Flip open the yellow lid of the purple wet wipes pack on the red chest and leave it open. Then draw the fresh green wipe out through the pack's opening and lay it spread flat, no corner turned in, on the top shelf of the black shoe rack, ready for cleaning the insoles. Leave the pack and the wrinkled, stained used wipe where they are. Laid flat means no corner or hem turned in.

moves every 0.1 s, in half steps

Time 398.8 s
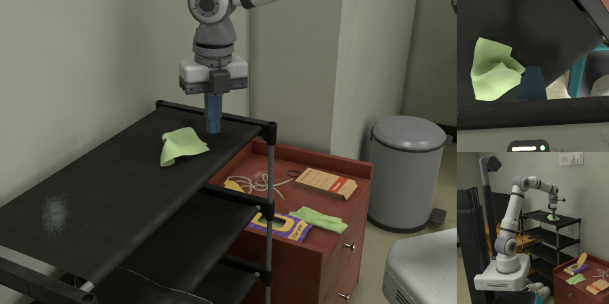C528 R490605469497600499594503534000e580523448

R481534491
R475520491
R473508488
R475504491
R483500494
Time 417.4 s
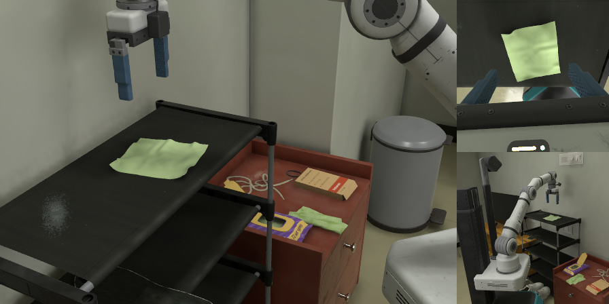C528 R464578458500600500540500591104e553542446

R495522495500524500460
R493530491500530500460
R493528491500530500460
R491528491500530500460
R493530491500530500460
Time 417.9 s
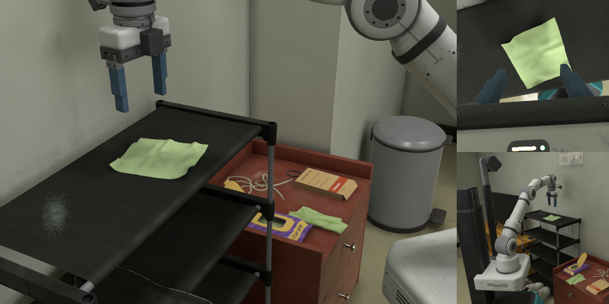C528 R462584456500600500561500579075e553542445

R493532491500530500460
R493530491500530500460
R491530491500530502460
R493530491500532502466
R493530493500532500500
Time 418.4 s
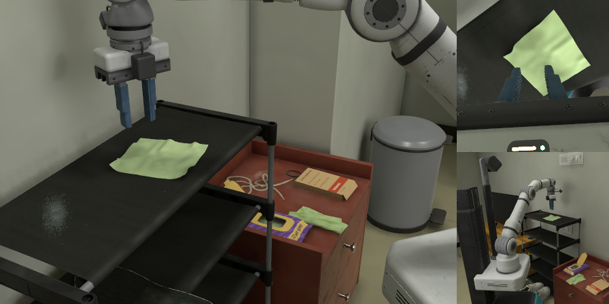C528 R460592453499600500581501559030e553542444

R493530493500530500500
R493530491500530500500
R493528491500530502500
R491530491500530500500
R493530491500530500500
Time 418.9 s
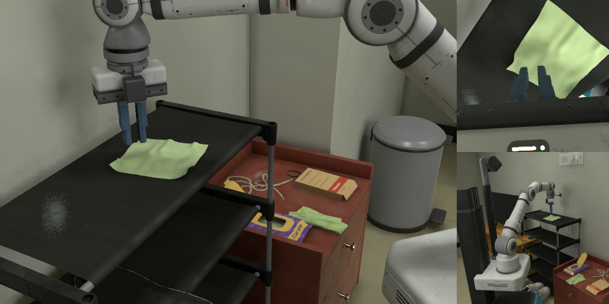C528 R458600451499600500594501534014e551543443

R495534493500524500500
R497534496500516502500
R498534498
R500530498500502500511
R494518499
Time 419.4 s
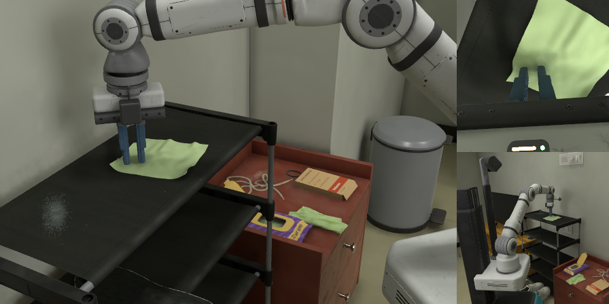C528 R457609450498600500598502522014e551544442

R490506499500500498522
R486504498
R488504496500500500520
R488504496
R488504498500500498514
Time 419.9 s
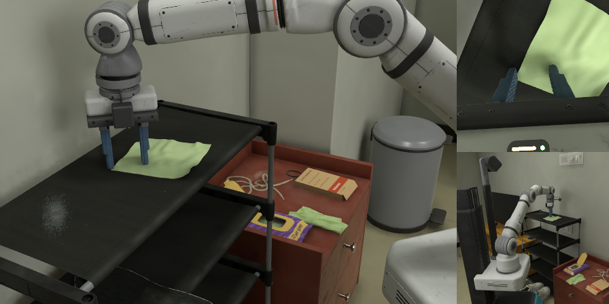C528 R454609450499600500598501522047e547548442

R486504498
R488504498
hold
R494504499
hold
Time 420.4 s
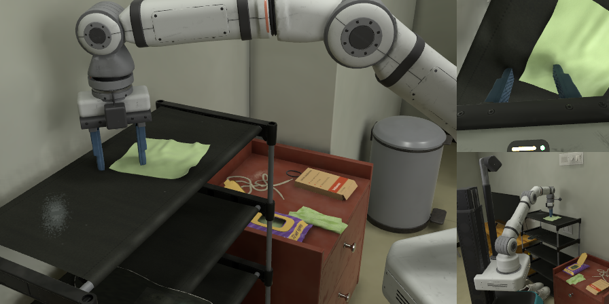C528 R452609449500600500598500522058e545551442

hold
R502468502500500502540
R509434509498498502540
R523410523500500502540
R538412537500500500540
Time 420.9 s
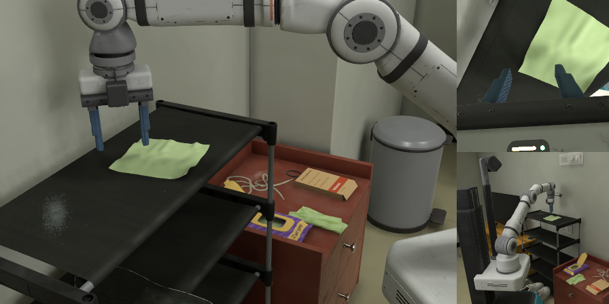C528 R454599451499600500597501522068e547549443

R545412544500500500536
R545414544
R538428537500500498500
R529444528
R516470516
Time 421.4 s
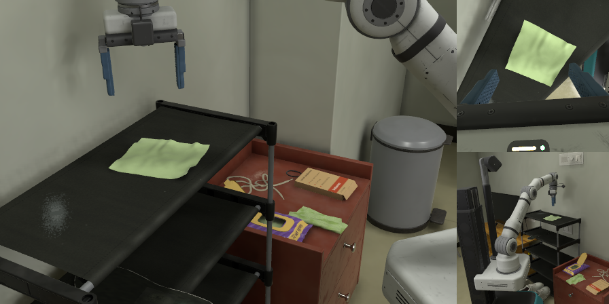C528 R464579461500600500598500522104e554541447

R507488505
hold
hold
hold
hold
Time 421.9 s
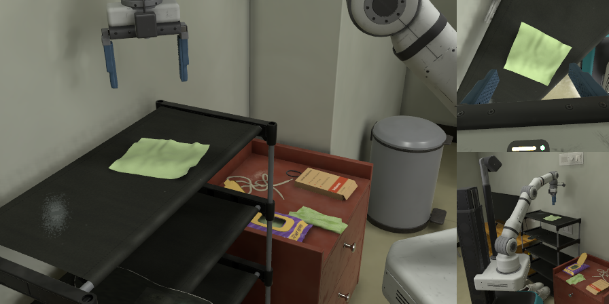C528 R465577462500600500597500522104e554541447

hold
hold
hold
hold
hold
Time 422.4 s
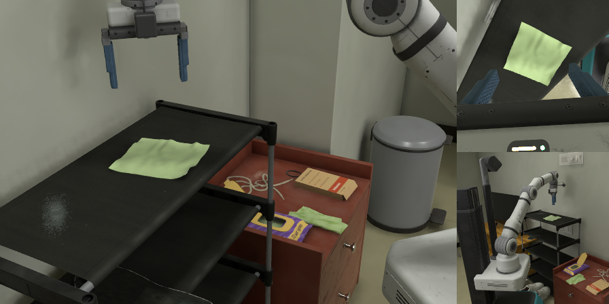C528 R465577462500600500598500522104e554541447

done
